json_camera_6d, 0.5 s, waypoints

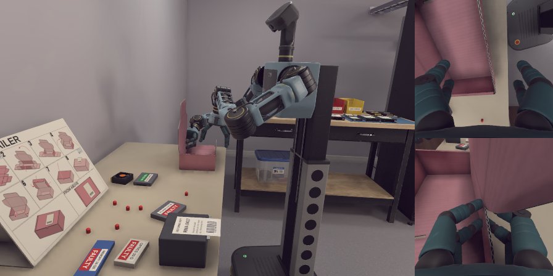R -115 34 1479, -26 57 -78, -96 -18 19, 0, tips 18 -7 129, 19 6 128, -19 5 129, -19 -7 128. L 33 14 1308, -15 95 28, 96 21 -20, 104, tips 19 59 132, 19 -61 131, -19 -61 132, -19 61 132. Base. Camera 464, 3 -97 -25
{"right": {"position": [-0.115, 0.034, 1.479], "rotation": [0.026, -0.800, -0.599, -0.965, -0.177, 0.194], "gripper": 0.000, "thumb": [0.018, -0.007, 0.129], "index": [0.019, 0.006, 0.128], "middle": [-0.019, 0.005, 0.129], "ring": [-0.019, -0.007, 0.128]}, "left": {"position": [0.033, 0.014, 1.308], "rotation": [0.253, -0.241, 0.937, 0.956, 0.210, -0.204], "gripper": 0.104, "thumb": [0.019, 0.059, 0.132], "index": [0.019, -0.061, 0.131], "middle": [-0.019, -0.061, 0.132], "ring": [-0.019, 0.061, 0.132]}, "base": [0.000, 0.000, 0.000]}

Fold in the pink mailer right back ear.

{"right": {"position": [-0.115, 0.037, 1.480], "rotation": [0.025, -0.791, -0.611, -0.965, -0.179, 0.193], "gripper": 0.000, "thumb": [0.018, 0.003, 0.124], "index": [0.020, -0.022, 0.107], "middle": [-0.018, -0.023, 0.107], "ring": [-0.018, 0.022, 0.105]}, "left": {"position": [0.041, 0.020, 1.324], "rotation": [0.092, -0.250, 0.964, 0.992, 0.108, -0.066], "gripper": 0.072, "thumb": [0.019, 0.042, 0.131], "index": [0.019, -0.043, 0.131], "middle": [-0.019, -0.044, 0.131], "ring": [-0.019, 0.044, 0.131]}, "base": [0.000, 0.000, 0.000]}
